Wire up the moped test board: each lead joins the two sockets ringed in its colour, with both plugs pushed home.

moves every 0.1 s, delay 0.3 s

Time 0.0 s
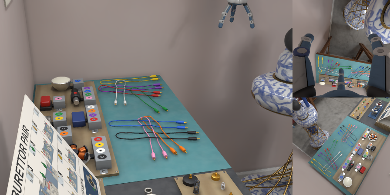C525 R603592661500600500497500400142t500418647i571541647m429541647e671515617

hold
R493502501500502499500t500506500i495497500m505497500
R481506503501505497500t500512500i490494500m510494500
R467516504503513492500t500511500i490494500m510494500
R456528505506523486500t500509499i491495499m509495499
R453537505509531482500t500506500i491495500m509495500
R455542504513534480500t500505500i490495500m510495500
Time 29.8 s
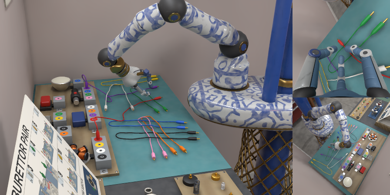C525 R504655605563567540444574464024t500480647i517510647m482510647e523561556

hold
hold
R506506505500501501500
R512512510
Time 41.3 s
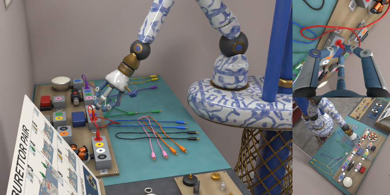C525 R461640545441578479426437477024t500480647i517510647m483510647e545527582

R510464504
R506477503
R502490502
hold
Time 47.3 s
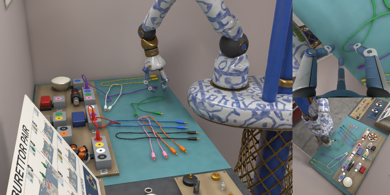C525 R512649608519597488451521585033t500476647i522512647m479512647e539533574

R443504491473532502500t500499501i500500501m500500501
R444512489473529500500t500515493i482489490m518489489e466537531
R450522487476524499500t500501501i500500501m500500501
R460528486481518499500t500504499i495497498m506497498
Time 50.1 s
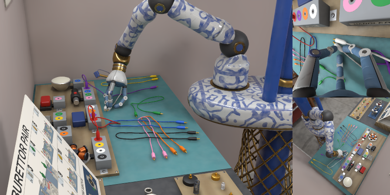C525 R466665590483581443522559578018t500480647i515503644m485503644e516556584

Ri493502498m511500494
Ri494502499m511499494
R500501500i494502499
Ri495502499m511498493
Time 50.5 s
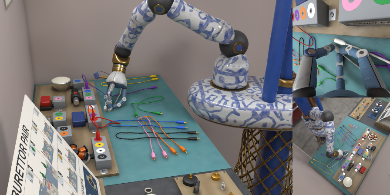C525 R466666589484581443522559578014t500472647i508499641m492499640e516557584

Ri496503499
Rm511497494
hold
hold
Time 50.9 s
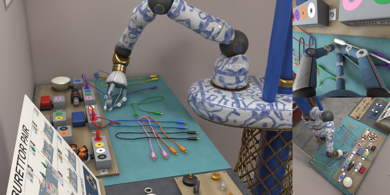C525 R466666589484581443522559578014t500472647i509499641m492499640e516557584

hold
hold
R506495501501495499500
R512489503501489499500
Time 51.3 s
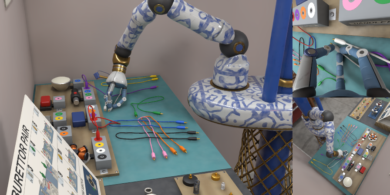C525 R466666589484581443522559578014t500472647i509499641m493499640e516557584

R514489504501477500500i492501497m510497494
R513493504501466500500i489499495m512497492
R514497503499461499500i487498494m513496491e490517503
R516499503497464498500i486497493m514496490e490518503
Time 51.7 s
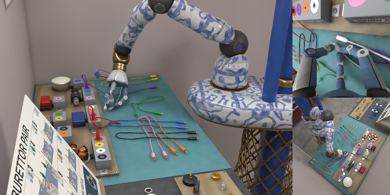C525 R469663590491582443513558580014t500472647i511500642m495499640e516556584

R516503504497477499500i485497492m515496489e494511502
R515506504i484497492
R510505502
hold
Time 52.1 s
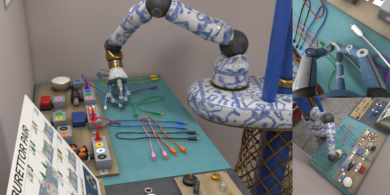C525 R477662591521581445472559576013t500472647i510499642m495498639e513561585

hold
hold
R501499500t500504500i504510505m494510507
Rt500506500m491511508
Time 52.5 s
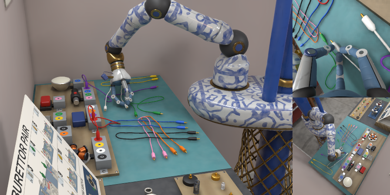C525 R480664592523580445470560574014t500472647i510498642m495497639e513561586

Rt500506500
R500499500t500502500i500501501m498502502
R500496500t500503500i505503500m495503500
R500492502i505503500
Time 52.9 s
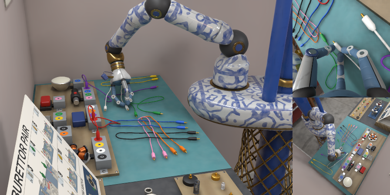C525 R480664592523580445470560574017t500476647i512506646m489505645e513561585

R496487510
R493484517
R494489514
R498495505500499500500
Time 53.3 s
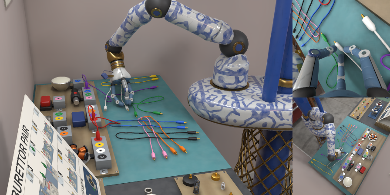C525 R480661593523580445470560574022t500480647i516509646m484509646e514560586

hold
hold
R497491501499504500500
R492482502498510500500
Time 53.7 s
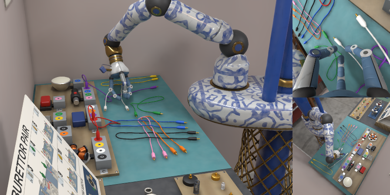C525 R478657597523580445470560574024t500480647i517510647m483509646e514559588

R482480504494521500500
R473486505490530500500
R469501503487532500500
R470515499488528499500e492516516
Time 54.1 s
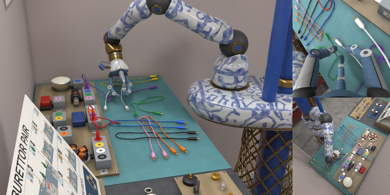C525 R475652598517579441477561576024t500480647i517510647m483509646e515557591

R479520496492518499500e491518507
R490518495
R498510497
hold
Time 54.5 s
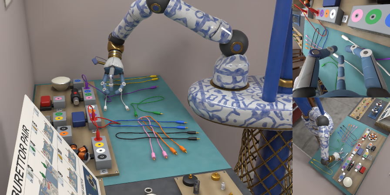C525 R462654598491568427509573568024t500480647i517510647m483509646e513562598

R500501500
hold
hold
hold
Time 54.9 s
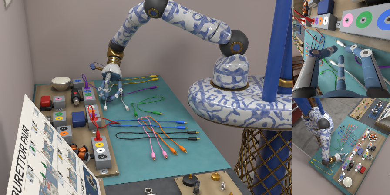C525 R461657597489567427511574566024t500480647i517510647m483509646e512563598

R499503493
R498506486
R499509484
R500509487500502500500
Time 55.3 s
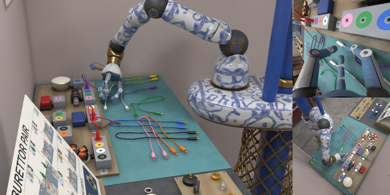C525 R461658596488567427510574566024t500480647i517510647m483509646e512563597

R504507493500504500500
R507506498500504500500
R506513500
R502519501
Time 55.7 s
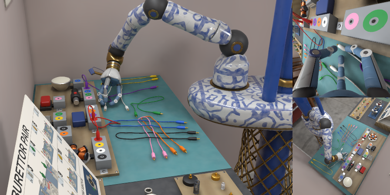C525 R461662590487567427512574566024t500480647i517510647m483509646e512564595

R501516500
Ri501509503m498506503
Ri501513504m497510504
Ri501515505m497512505
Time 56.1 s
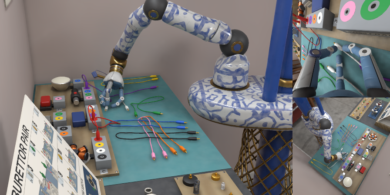C525 R463665591485567427513575565020t500480647i517499643m483500643e511565596

Rt500495500i486503501m514503500
Ri478499490m521498490
hold
Ri490504495m510503495
R500504499500500500500i492503497m509502496
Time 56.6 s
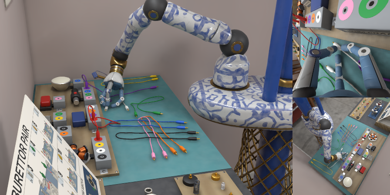C525 R463666591485567427513575565015t500477647i512496643m489497643e511566596

Rt500501499i490502497m508501497
Rm507501497
hold
hold
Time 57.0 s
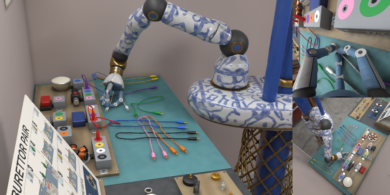C525 R463667591485567427513574566013t500475647i507494640m493495639e511566596

hold
hold
hold
hold
